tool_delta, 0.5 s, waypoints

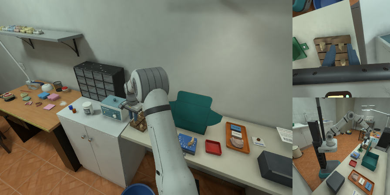R -83 617 667, 0 100 -1, -82 1 57, 26. Base. Camera 692, 0 56 83, 100 0 0

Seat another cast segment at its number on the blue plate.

R500500532500500500501
